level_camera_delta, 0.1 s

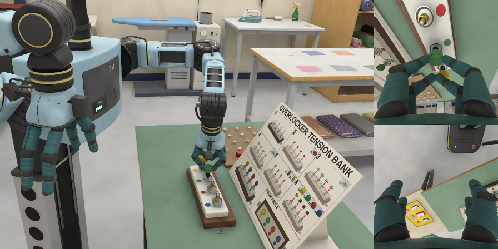R -191 312 481, 0 100 0, 28 0 96, 112, tips 19 -66 131, 19 66 131, -19 66 131, -19 -66 131. L 95 559 894, 4 97 25, -99 1 13, 18, tips 19 17 131, 19 -17 131, -19 -6 127, -19 6 127. Base. Camera 660, 2 44 90, 100 -5 0

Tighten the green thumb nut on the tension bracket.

R500500500500500500500 L510499494500583500485t500487495i500521491m500507497r500492496 B500500500
